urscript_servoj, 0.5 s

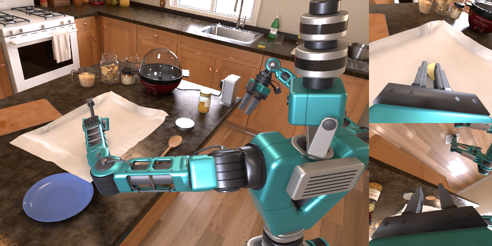R joints 77 27 -53 79 -85 101 138, 505 -84 143, -11 44 -89, -99 -9 8, 40. L joints 51 64 -51 66 -90 27 -18, 642 515 40, 87 -7 -50, -8 -100 0, 20. Torso joints 199. Camera -408 508 700, 80 -29 -53, -28 -96 9
servoj([1.3426, 0.4631, -0.9326, 1.3788, -1.4913, 1.7688, 2.4108]) # right
rq_move(147) # right
servoj([0.8883, 1.1208, -0.8953, 1.1463, -1.5639, 0.4633, -0.3178]) # left
rq_move(199) # left
set_torso([0.199])

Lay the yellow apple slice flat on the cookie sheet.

servoj([0.8532, 1.1210, -0.8953, 1.1487, -1.5479, 0.4323, -0.3340]) # left
rq_move(202) # left
